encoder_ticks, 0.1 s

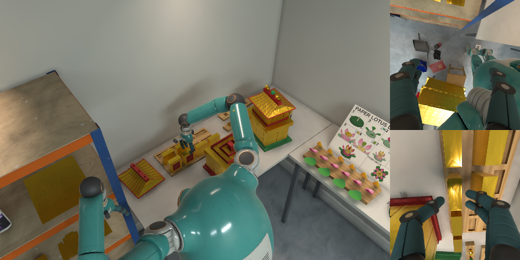R joints 109 66 -114 94 104 -58 50, 515 -282 857, 2 -1 -100, 99 -11 2, 39, tips 0 -29 145, 12 28 146, -12 28 146. L joints 75 136 -20 127 -35 104 -56, 199 349 1200, 0 0 -100, 0 -100 0, 126, tips 0 75 145, 12 -74 147, -12 -74 147. Torso joints 457. Base. Camera -486 482 2268, 54 -45 -71, -68 -73 -5
3291,2802,756,3116,3227,1390,2614,39,0,-29,145,12,28,146,-12,28,146,2899,3598,1815,3491,1649,3235,1413,126,0,75,145,12,-74,147,-12,-74,147,457,0,0,2048

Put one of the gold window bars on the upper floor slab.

3286,2786,734,3104,3226,1421,2612,36,0,-26,145,12,25,146,-12,25,146,2905,3603,1817,3489,1652,3238,1411,126,0,75,145,12,-74,147,-12,-74,147,455,0,0,2048
